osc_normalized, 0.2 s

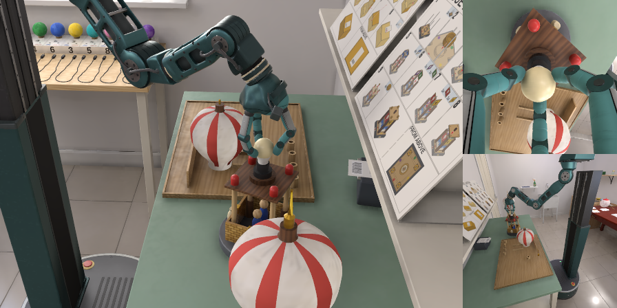R 549 -310 264, 3 -5 -100, -96 28 -4, 37, tips 0 -29 152, 21 12 152, -23 13 152. Base. Camera 504 -1227 838, -2 84 -54, 100 3 1

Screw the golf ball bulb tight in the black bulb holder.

[-0.002, 0.002, 0.005, 0.000, 0.000, 0.000, 0.70, 0.000, -0.064, 0.030, 0.064, 0.036, 0.036, -0.053, 0.041, 0.033, 0.000, 0.000, 0.000]
